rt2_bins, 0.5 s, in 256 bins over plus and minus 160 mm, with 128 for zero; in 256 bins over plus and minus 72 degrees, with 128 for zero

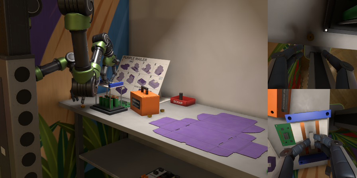R 423 -2 970, -11 -1 -99, -99 0 11, 6, tips 0 -13 144, 12 10 146, -12 11 146. L 302 121 857, -1 0 -100, 1 -100 0, 50, tips 0 34 146, 12 -33 147, -12 -33 147. Base. Camera -584 -1236 1285, 68 70 -22, 72 -70 1

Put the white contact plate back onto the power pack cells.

0 128 127 122 128 128 128 255 128 128 128 128 128 128 128 128 128 128 128 128 128 128 128 155 128 128 128 128 128 128 128 128 128 128 128 128
